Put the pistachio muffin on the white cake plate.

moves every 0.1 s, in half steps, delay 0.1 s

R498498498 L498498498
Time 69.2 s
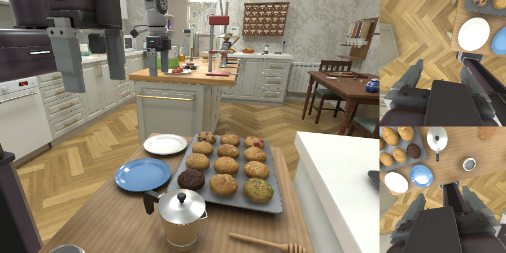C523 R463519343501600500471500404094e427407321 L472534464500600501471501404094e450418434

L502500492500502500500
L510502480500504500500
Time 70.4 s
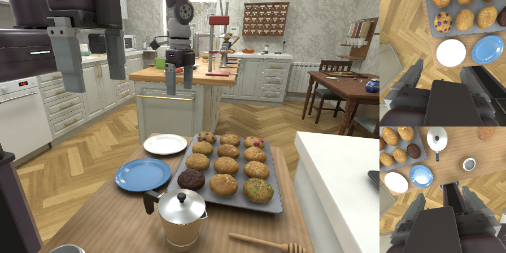C523 R463519343501600500471500404094e427407321 L496545427499600501448501414094e471423414

L552520414498516498500
L552520416498516498500
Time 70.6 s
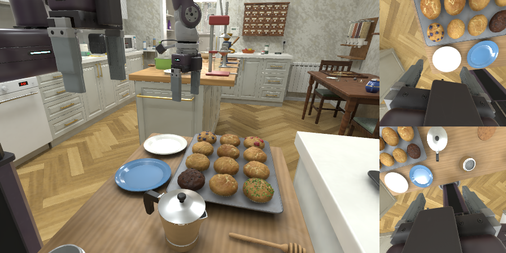C523 R464519343501600500471500404094e427407321 L501547418499600501443500418094e475425409

L552520416498516498500
L552520416498516498500
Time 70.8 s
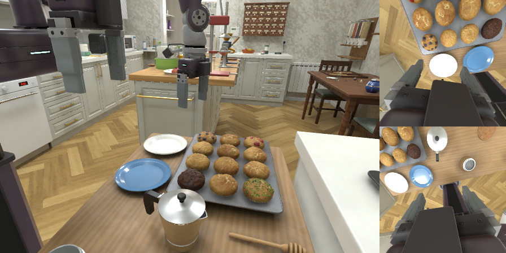C523 R464519343501600500471500404094e427407321 L507549409500600501439500421094e479428403

L552520416498516498500
L552520414498516498500
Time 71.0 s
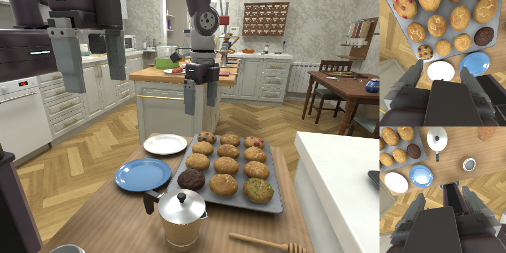C523 R464519343501600500471500404094e427407321 L512552400500600501434500425094e483431397

L552520414498516498500
L552522416498514498500
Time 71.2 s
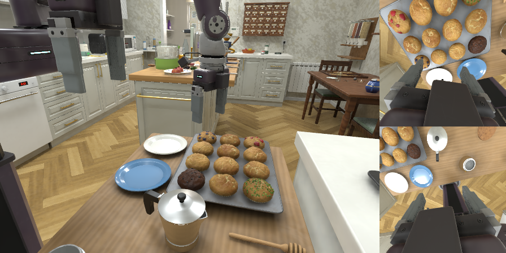C523 R464519343501600500471500404094e427407321 L518554391500600500430500429094e485435391

L552524418500514498500
L552528418500514498500
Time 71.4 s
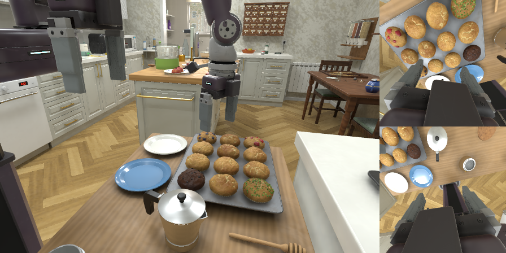C523 R464519343501600500471500404094e427407321 L523557383500600501427500432094e488439385

L550532418498516500500
L548536418498516500500
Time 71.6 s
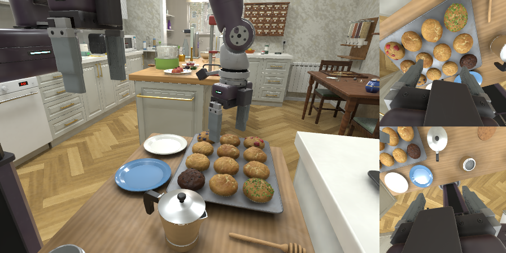C523 R464519343501600500471500404094e427407321 L528560374499600501423500436094e490445380

L546540424498518498500
L544544430498518498500
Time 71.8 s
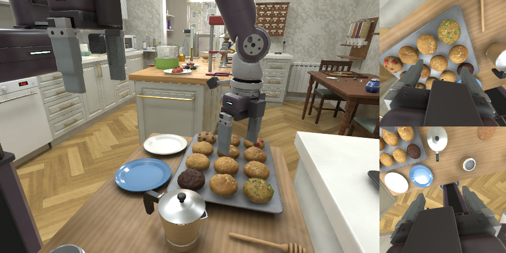C523 R464519343501600500471500404094e427407321 L533564366499600501419500441094e492452375

L534538444498514498500
L522528462498510498500
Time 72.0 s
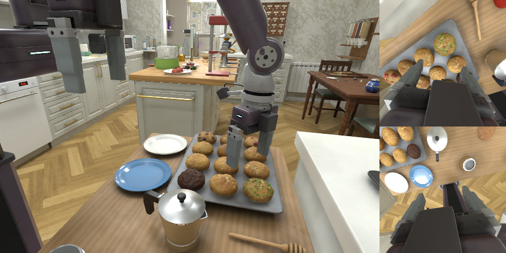C523 R464519343501600500471500404094e427407321 L537569360499600500416499446094e494459371

L512516480498506498500
hold
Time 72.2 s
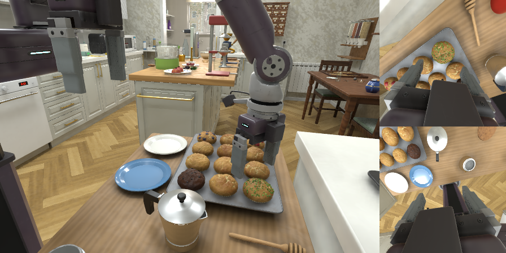C523 R464519343501600500471500404094e427407321 L539571358499600500415499448094e494462370

L500498498
L498498500500500498500
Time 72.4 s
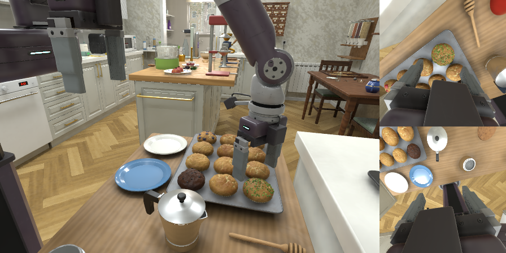C523 R463519343501600500471500404094e427407321 L539571357499600500415499448094e494462370

hold
hold
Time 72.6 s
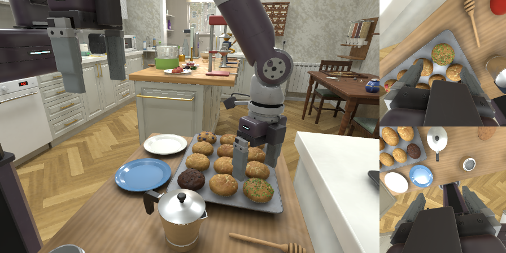C523 R463519343501600500471500404094e427407321 L539571358500600500414500448094e494462370

L502498494
L506502488
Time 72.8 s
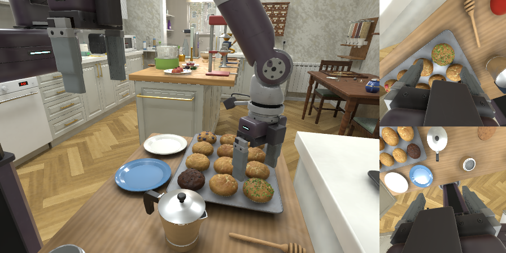C523 R463519343501600500471500404094e427407321 L539571357500600500415500448094e494463370

L510516484
L510532484500500500495
